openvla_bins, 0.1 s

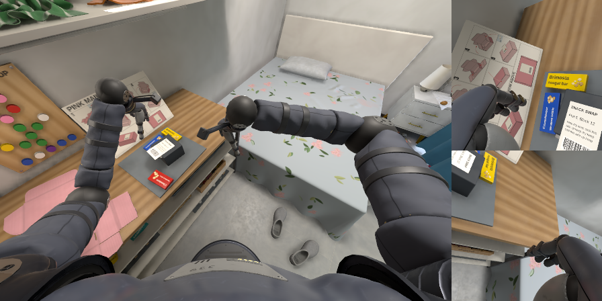R 16 -30 565, 19 62 76, -42 -65 63, 96, tips 15 -12 123, 21 106 124, 4 106 125, -13 107 122, -28 104 102. L -336 -96 615, -13 70 70, 20 71 -67, 96, tips 15 12 123, 21 -106 124, 4 -106 125, -12 -107 122, -28 -104 102. Base. Head 0 53. Camera 1449, 0 -61 -79

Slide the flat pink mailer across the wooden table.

128 128 128 128 128 128 255 128 128 128 128 128 128 128 128 128 128 128 128 128 128 128 129 128 128 128 128 128 255 128 128 128 128 128 128 128 128 128 128 128 128 128 128 128 127 128 128 128 128
